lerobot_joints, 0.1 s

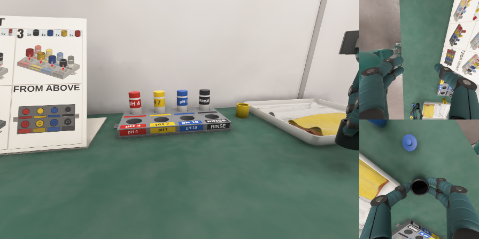R joints 87 101 -70 127 -83 78 93, 381 -345 903, 0 0 -100, -71 71 0, 30, tips 0 -24 145, 12 23 146, -12 23 146. L joints 129 87 -66 114 -55 110 63, 369 249 1152, 0 1 -100, 100 -1 0, 64, tips 0 41 145, 12 -40 147, -12 -40 147. Torso joints 426. Base. Head -12 20. Camera 193 -19 1000, 92 -20 -34, -21 -98 0
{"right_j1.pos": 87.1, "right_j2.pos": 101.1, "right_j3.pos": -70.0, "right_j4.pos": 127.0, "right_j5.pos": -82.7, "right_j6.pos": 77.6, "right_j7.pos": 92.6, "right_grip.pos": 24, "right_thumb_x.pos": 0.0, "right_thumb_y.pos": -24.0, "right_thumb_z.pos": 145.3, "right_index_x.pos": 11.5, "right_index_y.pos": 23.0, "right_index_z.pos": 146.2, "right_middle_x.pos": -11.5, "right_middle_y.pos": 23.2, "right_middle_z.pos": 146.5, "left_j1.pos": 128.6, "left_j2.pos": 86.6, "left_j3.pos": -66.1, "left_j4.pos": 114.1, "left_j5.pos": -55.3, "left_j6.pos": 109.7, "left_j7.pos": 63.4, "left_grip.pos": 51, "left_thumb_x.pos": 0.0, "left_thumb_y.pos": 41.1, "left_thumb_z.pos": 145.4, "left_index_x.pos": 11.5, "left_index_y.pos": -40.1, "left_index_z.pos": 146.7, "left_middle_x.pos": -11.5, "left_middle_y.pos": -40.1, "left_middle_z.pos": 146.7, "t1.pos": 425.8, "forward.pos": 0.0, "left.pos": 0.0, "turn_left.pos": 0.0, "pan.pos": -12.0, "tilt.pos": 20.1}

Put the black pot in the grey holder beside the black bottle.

{"right_j1.pos": 90.1, "right_j2.pos": 94.6, "right_j3.pos": -68.0, "right_j4.pos": 121.4, "right_j5.pos": -81.6, "right_j6.pos": 82.6, "right_j7.pos": 93.9, "right_grip.pos": 12, "right_thumb_x.pos": 0.0, "right_thumb_y.pos": -13.2, "right_thumb_z.pos": 142.3, "right_index_x.pos": 11.5, "right_index_y.pos": 15.3, "right_index_z.pos": 144.2, "right_middle_x.pos": -11.5, "right_middle_y.pos": 14.5, "right_middle_z.pos": 144.3, "left_j1.pos": 128.6, "left_j2.pos": 86.6, "left_j3.pos": -66.1, "left_j4.pos": 114.1, "left_j5.pos": -55.3, "left_j6.pos": 109.7, "left_j7.pos": 63.4, "left_grip.pos": 51, "left_thumb_x.pos": 0.0, "left_thumb_y.pos": 41.3, "left_thumb_z.pos": 145.4, "left_index_x.pos": 11.5, "left_index_y.pos": -40.5, "left_index_z.pos": 146.9, "left_middle_x.pos": -11.5, "left_middle_y.pos": -40.6, "left_middle_z.pos": 147.0, "t1.pos": 425.8, "forward.pos": 0.1, "left.pos": 0.2, "turn_left.pos": 0.0, "pan.pos": -12.0, "tilt.pos": 20.1}
